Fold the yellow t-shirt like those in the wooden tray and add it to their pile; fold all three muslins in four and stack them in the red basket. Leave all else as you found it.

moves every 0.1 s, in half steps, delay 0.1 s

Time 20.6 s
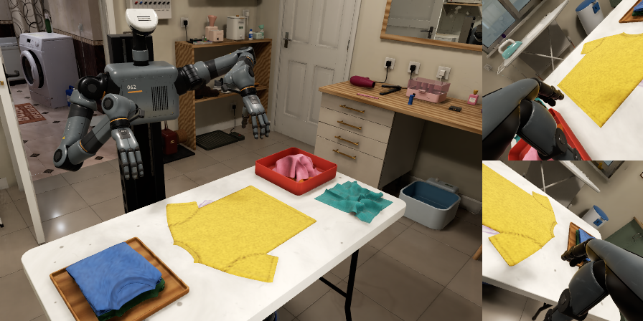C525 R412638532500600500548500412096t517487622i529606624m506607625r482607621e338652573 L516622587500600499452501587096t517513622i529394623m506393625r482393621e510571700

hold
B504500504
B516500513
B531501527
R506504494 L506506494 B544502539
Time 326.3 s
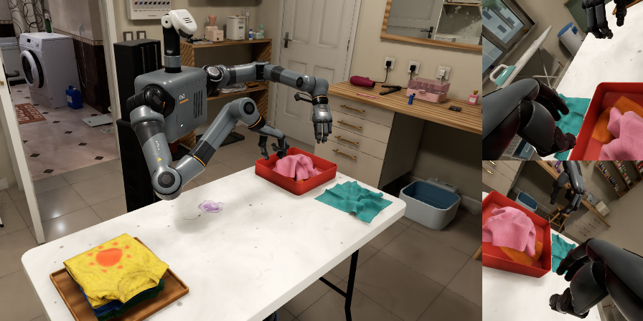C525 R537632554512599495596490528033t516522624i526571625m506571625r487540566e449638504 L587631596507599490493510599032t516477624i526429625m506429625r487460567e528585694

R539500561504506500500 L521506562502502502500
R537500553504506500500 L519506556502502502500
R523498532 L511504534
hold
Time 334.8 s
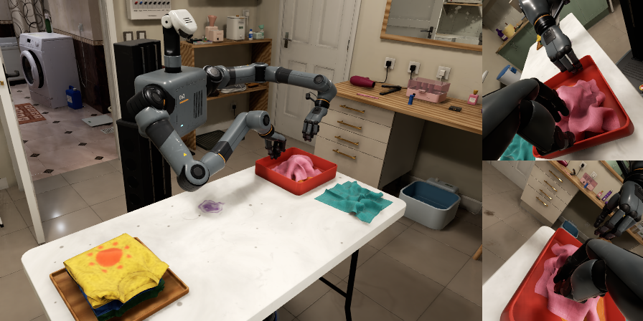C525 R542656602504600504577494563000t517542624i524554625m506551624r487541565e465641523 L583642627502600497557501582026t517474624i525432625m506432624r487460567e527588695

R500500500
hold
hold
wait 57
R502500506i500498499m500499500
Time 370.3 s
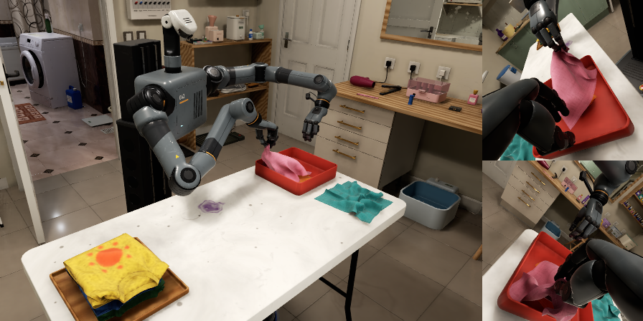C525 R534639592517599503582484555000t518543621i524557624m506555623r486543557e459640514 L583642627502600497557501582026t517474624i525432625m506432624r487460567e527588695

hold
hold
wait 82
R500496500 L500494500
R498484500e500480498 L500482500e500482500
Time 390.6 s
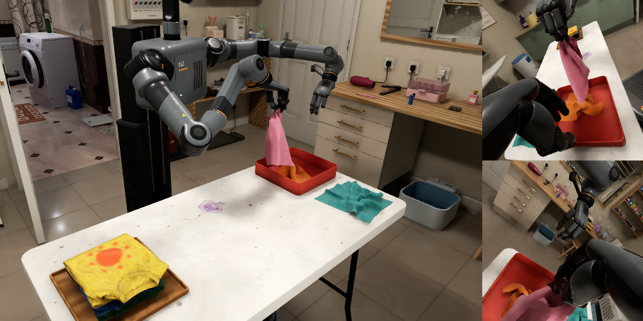C525 R542600593518598501583485554000t518543621i524557624m506555623r486543557e469604517 L588614635487599503537502593029t517476624i526431625m506431625r487460567e528559694

R522470496498504498500 L510506520508472516500t500501500i500499500m500499500
R522472494498506498500 L508508520504474516500
R520472492500506496500 L506508520500474516500t500501500i500499500m500499500
R516472490500506496500 L504508518500472516500
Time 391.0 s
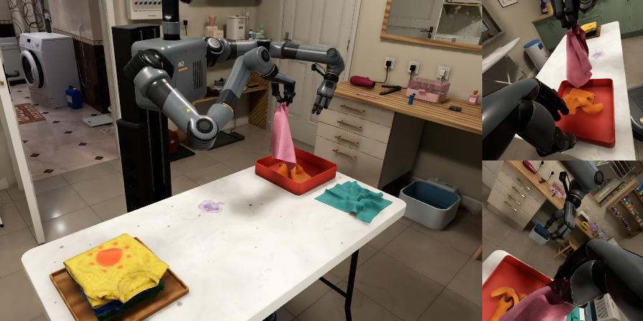C525 R547594592519598499584484552000t518543621i524557624m506555623r486543557e474599518 L589615639474597504517501599030t516476624i526430625m506430625r487460567e528559694

R516472490498508498500 L504508516500472516500i500499500m500499500
R516474490498508498500 L504508516500472516500
R516476490500508498500 L504510516498472518500t500501500
R514478490500508498500 L504510516498472518500
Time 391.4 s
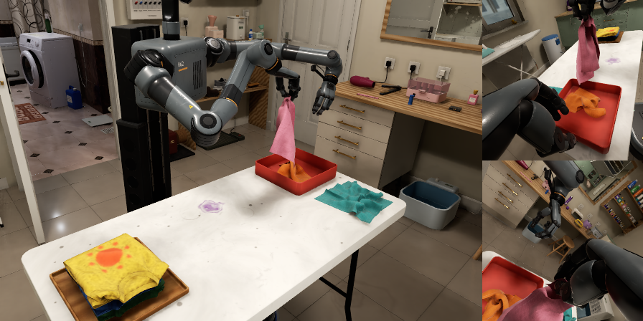C525 R551588590520598497586483547000t518543621i524557624m506555623r486543557e477596519 L590616643462593497496502600032t516477624i526429625m506429625r487460567e527560695

R514478490498508498500 L502510514500474516500t500501500i500499500m500499500e494496508
R514480488498508498500 L500512512500474516500e492494510
R512482488500506498500 L498510510500474516500
R506490492500504498500 L498508506500484510500
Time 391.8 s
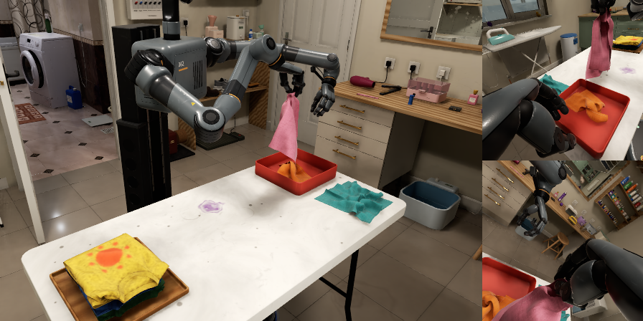C525 R555583588521598496589482542000t518543621i524557624m506555623r486543557e479593520 L590619646452587487476501597033t516478624i526428625m506428625r487460567e526560697

hold
hold
hold
hold
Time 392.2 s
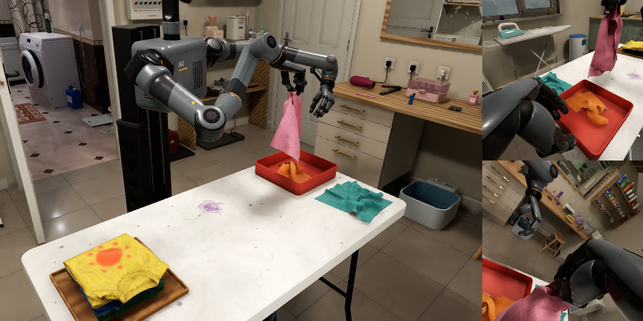C525 R555582587522597495590482541000t518543621i524557624m506554623r486543557e480592520 L590620646450585484469500595034t516478624i526428625m506428625r487460567e526561697

hold
hold
hold
hold
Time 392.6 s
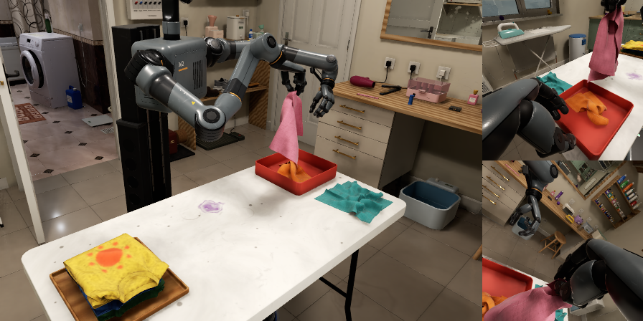C525 R555582587522597495590482541000t518543621i524557624m506554623r486543557e480592520 L590620646450585484469500595034t516478624i526428625m506428625r487460567e526560697

hold
B500500495
B500500481
L500500498 B500500463
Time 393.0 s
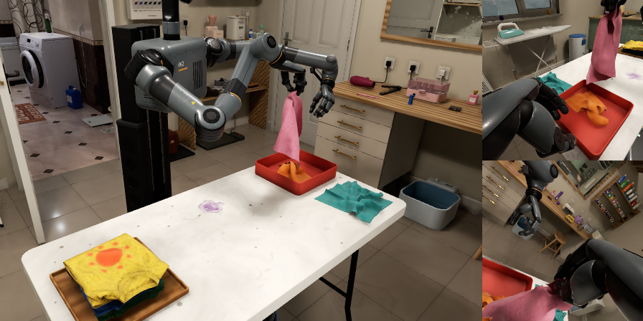C525 R555582587522597495590482540000t518543621i524557624m506554623r486543557e480592520 L590620646450585484469500595034t516478624i526428625m506428625r487460567e526560697

R498500494 B500500446
L498498492 B500500437
L498498492 B500500434
B500500438
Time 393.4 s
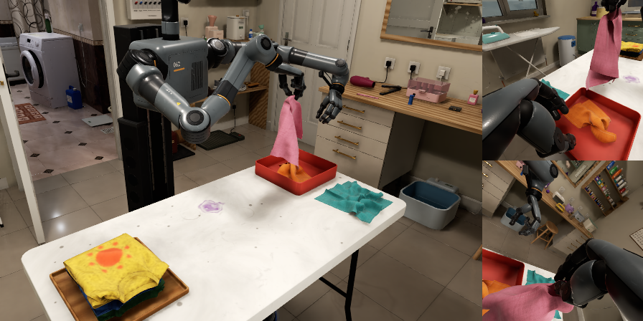C525 R551582569521597492594482527000t518543621i524557624m506554623r486543557e466592513 L593620622448585491483500599034t516478624i526428625m506428625r487460567e537561682

R500498502 B500500446
L500500504 B500500461
L500500504 B500500479
R500500504 L502500506
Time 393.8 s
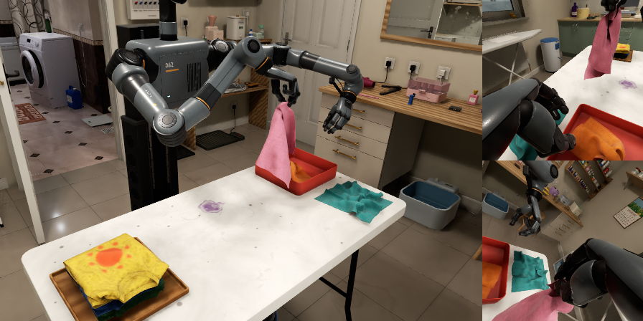C525 R542582549520597489598482512000t518543621i524557624m506554623r486543557e450592508 L593620595447585500499500600034t516478624i526428625m506428625r487460567e547561663

R502500506
R502498506
hold
R498500498
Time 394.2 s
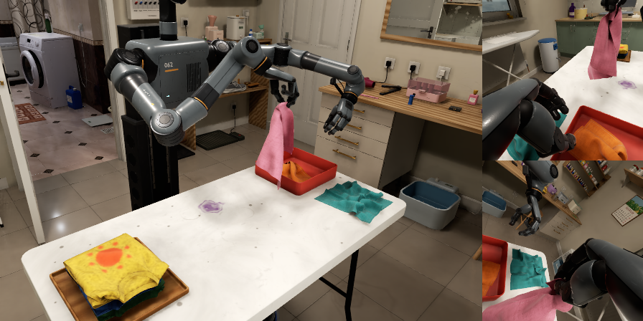C525 R542582548520597489598482511000t518543621i524557624m506554623r486543557e449592508 L593620594447585500500500600034t516478624i526428625m506428625r487460567e548561662

hold
hold
hold
hold
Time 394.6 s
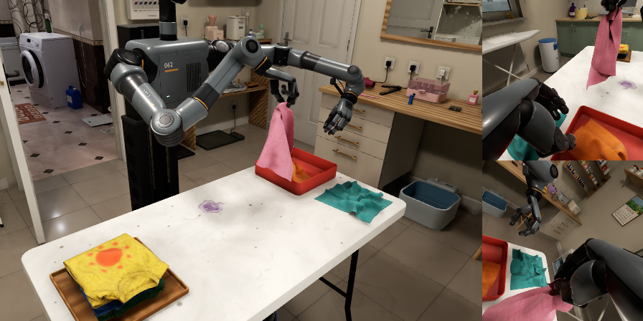C525 R542582548520597489598482511000t518543621i524557624m506554623r486543557e449592508 L593620594447585500500500600034t516478624i526428625m506428625r487460567e548561663

hold
hold
hold
hold
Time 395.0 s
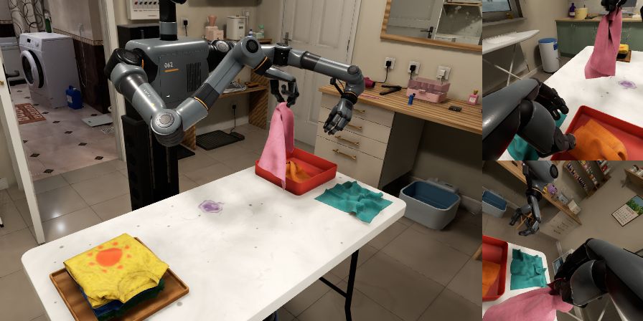C525 R542582548520597489598482511000t518543621i524557624m506554623r486543557e449592508 L593620594447585500500500600034t516478624i526428625m506428625r487460567e548561663

hold
hold
hold
hold
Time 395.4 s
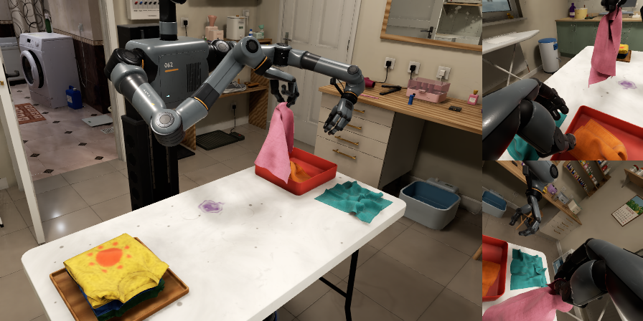C525 R542582548520597489598482511000t518543621i524557624m506554623r486543557e449592508 L593620594447585500500500600034t516478624i526428625m506428625r487460567e548561662

hold
R492502488500504498500 L486504492498492504500
R486504478500508496500 L472510484498484510500t501501500
R482506472500510496500 L466514479498482512500
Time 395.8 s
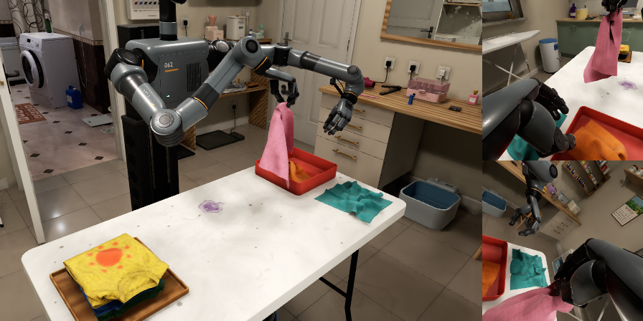C525 R542582547520597488598481510000t518543621i524557624m506554623r486543557e448593507 L592620593446584498498501600034t516478624i526428625m506428625r487460567e547560663

R482504472502510496500 L466512477496482512500t500501500
R484506472502510496500 L468512480496482512500
R484506474500510496500 L468512482498482512500
R484506474500510496500 L468512480498482512500
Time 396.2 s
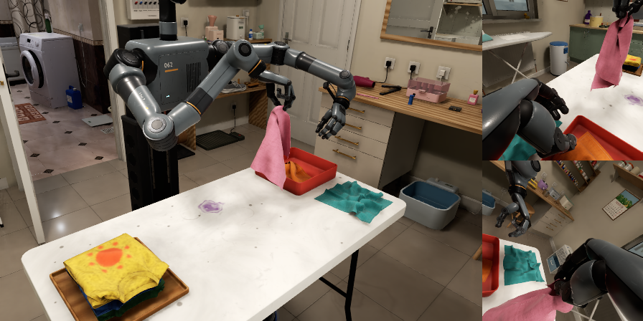C525 R538583541522597488597478503000t518543621i524557624m506554623r486543557e443596505 L585623588440579489485502599035t517479624i526428625m506428625r487460567e545560668

R484506472500510496500 L466512479496482510500
R484506472500508496500 L468514480496482510500
R482506472500508496500 L468514480496482512500
R484506474500510496500 L468512480496482512500
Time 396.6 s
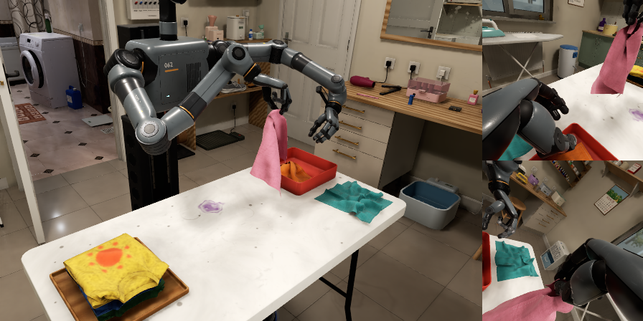C525 R535585535525596486597475496000t518543621i524557624m506554623r486543557e438598504 L578625583436574479471502596035t517479624i526428625m506428625r487460567e543559672

R484506474500510496500 L466512479496482512500i500499500m500499500
R484506474502510496500 L466512479498482512500e488508520
R484504472502510494500 L466514481498482510500e488510522
R484506472500510496500 L466514481496482510500e488510520
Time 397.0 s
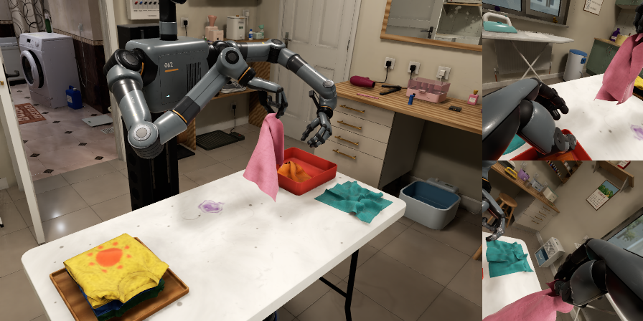C525 R531586529527595485595472489000t519543621i524557624m506554623r486543557e432601503 L571628578433567468458501591035t517479624i526427625m506427625r487460567e541559676

R484506474500508496500e488506500 L470512482496482510500e490510516
R490504484500506498500e484504498 L482506488e494508510
L494502496500496502500
R500500500
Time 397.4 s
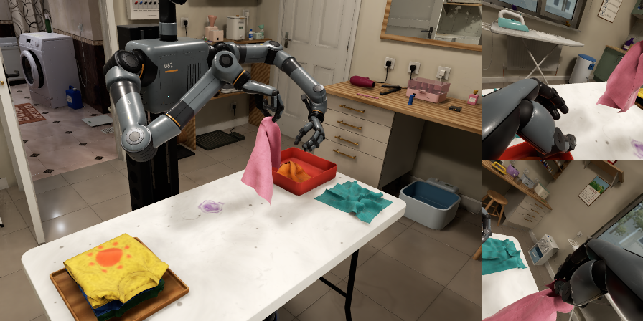C525 R529587524528595484594469483000t519543621i524557624m506554623r486543557e428603502 L565630575433562459449500586036t517479624i526427625m506427625r487460567e539561679

hold
L500498500
hold
hold
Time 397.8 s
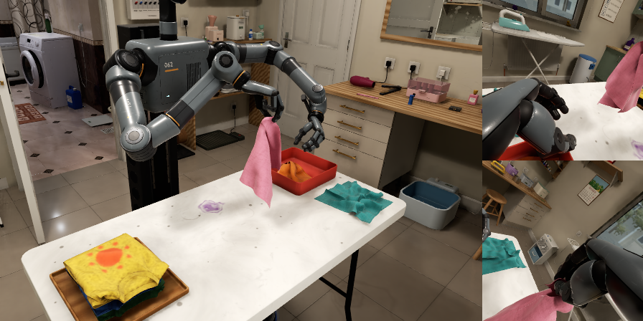C525 R529587524528595484593469483000t519543621i524557624m506554623r486543557e428603502 L565630575433562459448500585036t517479624i526427625m506427625r487460567e539561679

hold
hold
hold
hold
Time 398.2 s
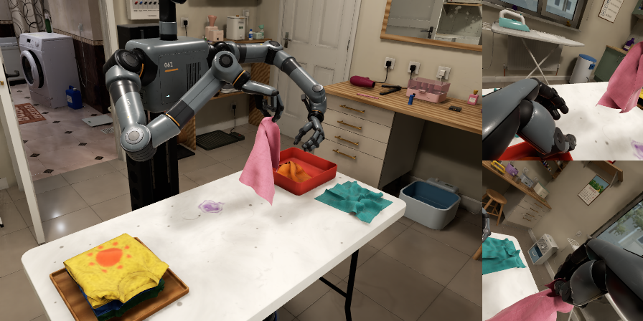C525 R529587524528595484594469483000t519543621i524557624m506554623r486543557e428603502 L565630575433562459448500585036t517479624i526427625m506427625r487460567e539561679

hold
hold
hold
hold
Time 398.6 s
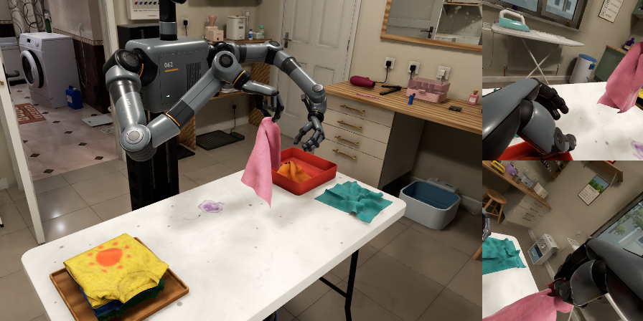C525 R529587524528595484594469483000t519543621i524557624m506554623r486543557e428603502 L565630575433562459448500585036t517479624i526427625m506427625r487460567e539561679

hold
hold
hold
hold
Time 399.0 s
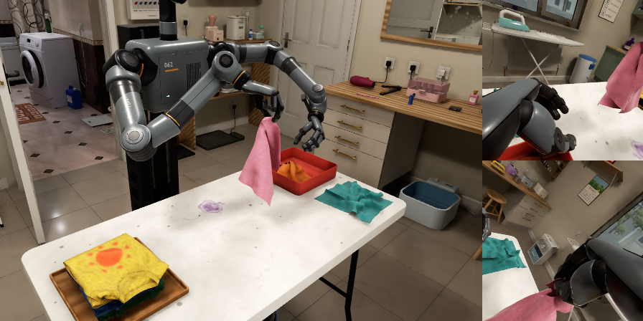C525 R529587524528595484594469483000t519543621i524557624m506554623r486543557e428603502 L565630575433562459448500585036t517479624i526427625m506427625r487460567e539561679

hold
hold
hold
hold
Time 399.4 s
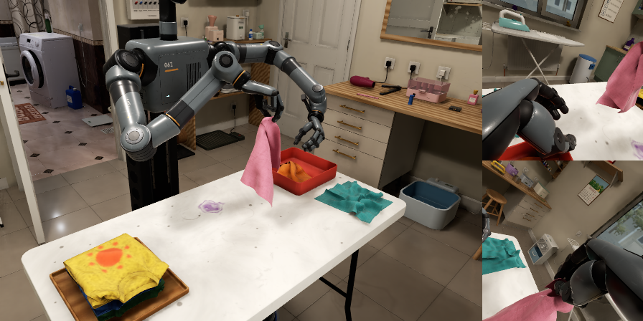C525 R529587524528595484594469483000t519543621i524557624m506554623r486543557e428603502 L565630575433562459448500585036t517479624i526427625m506427625r487460567e539561679

hold
hold
hold
hold
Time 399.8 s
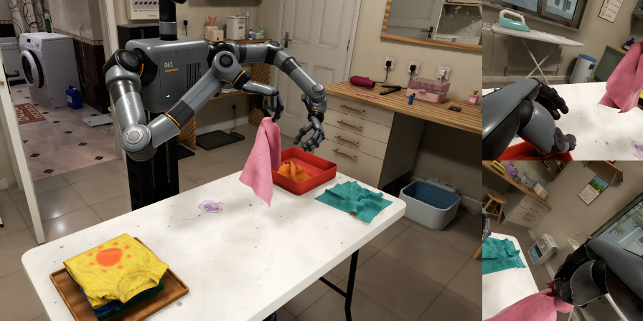C525 R529587524528595484594469483000t519543621i524557624m506554623r486543557e428603502 L565630575433562459448500585036t517479624i526427625m506427625r487460567e539561679

hold
hold
hold
hold
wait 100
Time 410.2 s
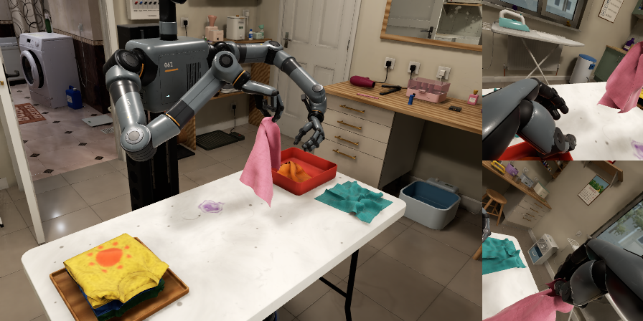C525 R529587524528595484594469483000t519543621i524557624m506554623r486543557e428603502 L565630575433562459448500585036t517479624i526427625m506427625r487460567e539561679

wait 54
R500498500500486500500 L502500476498504504500i500501500m500501500
R498498500500474502500 L505502456496508510500t500499500e514552472
R500498496498470504500 L503502446494510510500t500495499i500503499m500502499e515568464
R500498496498470504500t501513495 L503502448494510510500t500498500i500502500m500502500e511560464
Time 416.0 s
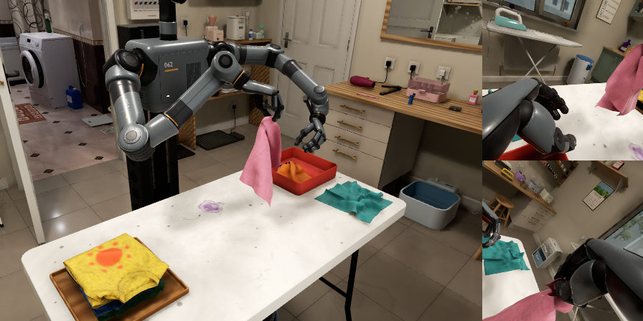C525 R529587525529595486595470492000t518543621i524557624m506554623r486543557e426603501 L565630570430559460451500587035t517479624i526427625m506428625r487460567e540566676

R500496500500470504500 L501500450496510510500t501495499i500503499m500503499e513552456
R498496500500470504500 L501500454496508510500t500500501i500501500m500501500e513540454
R500496498498470504500i499490496 L499502454494508510500t500498500m500501500
R500498498498470504500 L497502456494508508500t500493499i500503500m500503500r500500498
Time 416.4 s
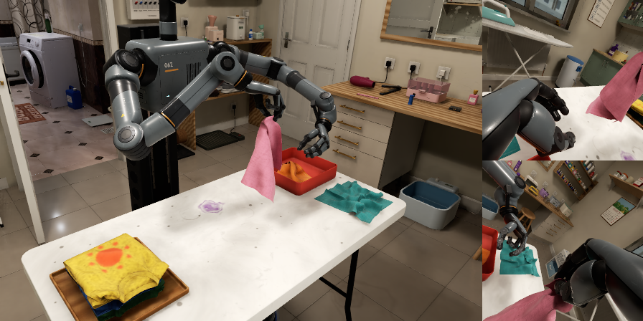C525 R529586524528596491595473513000t518544621i524557624m506554623r486543557e424600499 L565630559422552464457499590028t517475623i526430624m506430624r487460567e543578667

R500498498500470504500 L495502458496508508500t500499500i500499501m500499501r500500501
R500496500500470504500 L495500460496508510500t500495499i500501500m500502500r500500499
R500496498498470504500 L493500462496508510500t500503500i500501500r500500501
R500496498498470504500 L491500464496508508500t500499500
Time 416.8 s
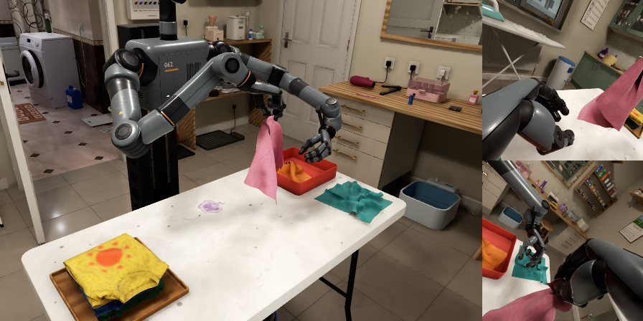C525 R529586524527596497591476535000t518544621i524557624m506554623r486543557e424597497 L564630550417544467463500593025t517472623i526431625m506431625r487460566e545584657

R500498498498470504500 L489498464498508508500t501495499i500504499m500503499r500500498
R500498500498470504500 L489496464498508508500t500501500i500499500m500500501r500500501
R500496500500472504500 L489494466498506508500t500498500i500501500m500502500r500500499
R500496500500472506500 L489492468498506510500t499504501i500500501m500500501r500500501
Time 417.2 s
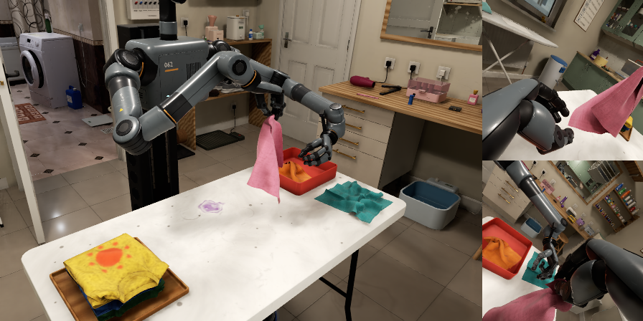C525 R529585524524597501581479555000t518544621i524557624m506554623r486543557e426594495 L562630543412538472469500595019t517469622i525434624m506434624r487460565e546588647

R500496500498470506500 L487492468496508510500t500499500i500500501m500501499
R500498498498470504500 L485492468496508508500t500502501i500501500m500500501r500500501
R500498498498470504500 L482492470498506508500m500500501e503500466
R500496498498472504500 L482492474498506508500m500500501
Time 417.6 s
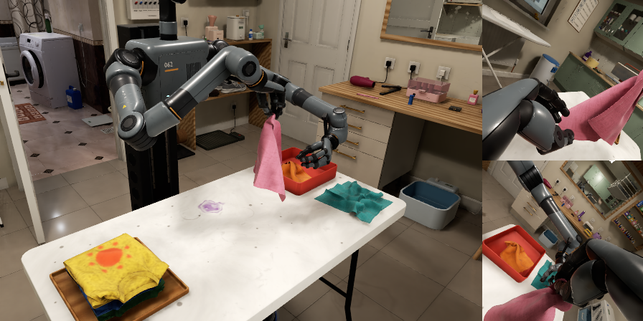C525 R529585524520598505568483572000t518544621i524556624m506554623r486543557e431590495 L559628536408531476474500597021t517471623i525433625m506434624r487460566e545590639

R500496500500482502500 L490494484t500501500m500500499
Lm500500499
L500498500500500500500
hold
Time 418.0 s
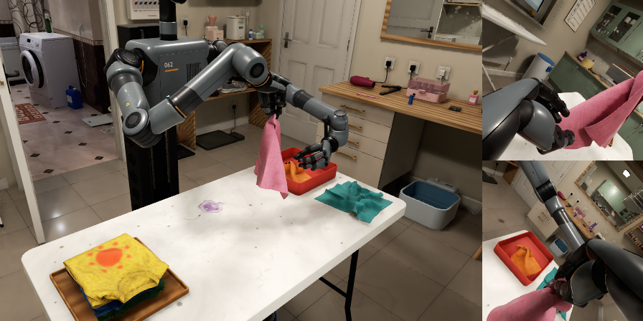C525 R529584524518598507557484580000t518544621i524556624m506554623r486543557e434588495 L557627532406528478477500597022t517472624i525434624m506434624r487460567e545590635

hold
hold
hold
hold
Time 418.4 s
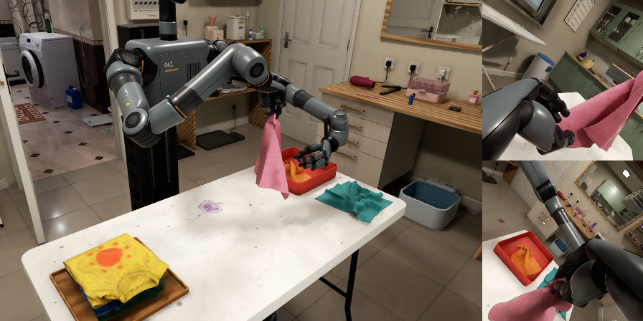C525 R529584524518598507558484580000t518544621i524556624m506554623r486543557e434588495 L556626532406528478477500597022t517473624i525434624m506434624r487460567e546590634

hold
R500500500
hold
hold
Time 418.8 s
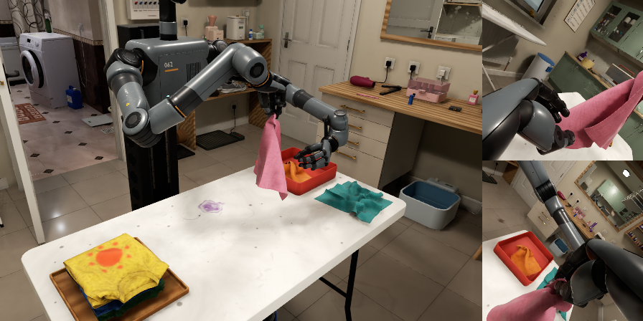C525 R529584524518598507558484580000t518544621i524556624m506554623r486543557e434588495 L556626532406528478477500597022t517473624i525434624m506434624r487460567e546590634

hold
hold
hold
hold
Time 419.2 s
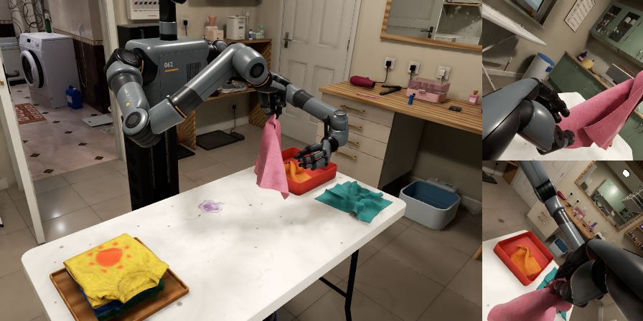C525 R529584524518598507558484580000t518544621i524556624m506554623r486543557e434588495 L556626532406528478477500597022t517473624i525434624m506434624r487460567e546590634

hold
hold
hold
hold
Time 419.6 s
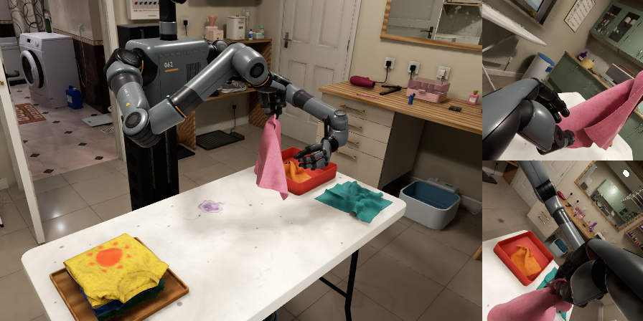C525 R529584524518598507558484580000t518544621i524556624m506554623r486543557e434588495 L556626532406528478477500597022t517473624i525434624m506434624r487460567e546590634

hold
hold
hold
hold
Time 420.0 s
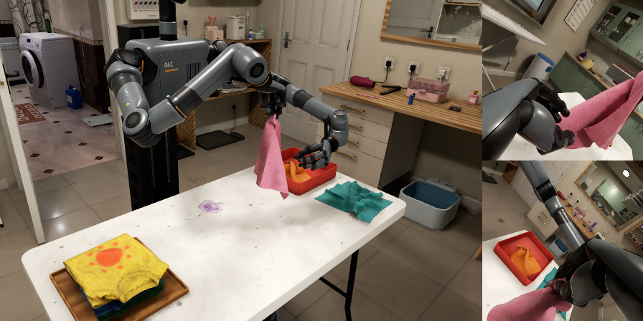C525 R529584524518598507558484580000t518544621i524556624m506554623r486543557e434588495 L556626532406528478477500597022t517473624i525434624m506434624r487460567e546590634

hold
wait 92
L494492504500496500500
L488482506500490498500e499502544
L486478508502486496500e497502554
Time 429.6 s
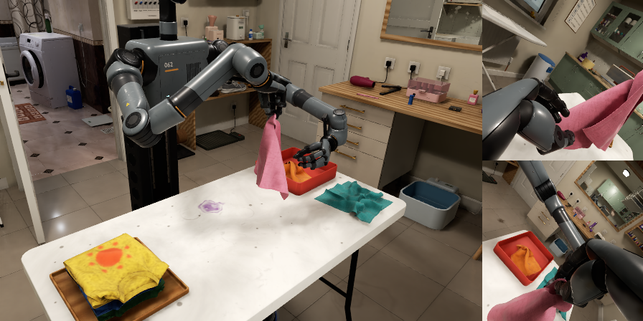C525 R529585524518598507558484580000t518544621i524556624m506554623r486543557e434588495 L556625532407528476475500597022t517473624i525434624m506434624r487460567e546590636

L486478508502486496500e495500552
L486478508500488498500
L486480506500490498500
L492488504
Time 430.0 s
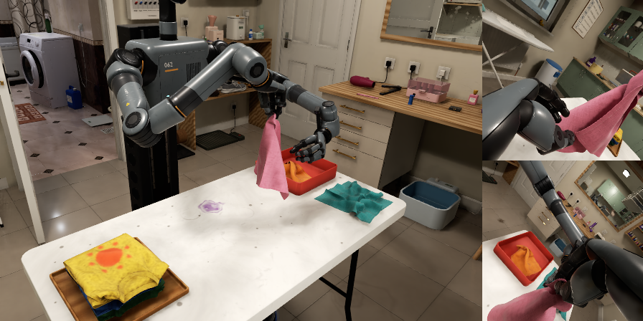C525 R529584524518598507558484580000t518544621i524556624m506554623r486543557e434588495 L553621534410530468466500594022t517473624i525434624m506434624r487460567e545590647

L496496502500498500500
hold
hold
hold
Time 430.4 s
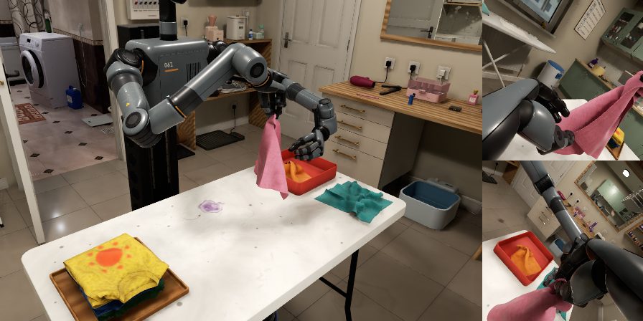C525 R529584524518598507558484580000t518544621i524556624m506554623r486543557e434588495 L552620534411531466464500593022t517473624i525434624m506434624r487460567e545589650

hold
hold
hold
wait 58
L496500490500510502500
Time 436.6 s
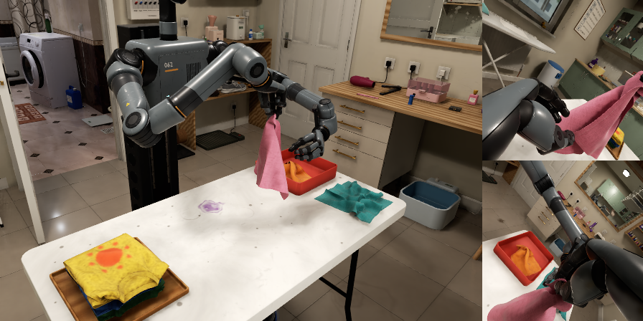C525 R529584524518598507558484580000t518544621i524556624m506554623r486543557e434588495 L552620534411531466464500593022t517473624i525434624m506434624r487460567e545589650

L490502482500522504500
L486504478498528504500
L486504478498528504500
L486504480500528504500
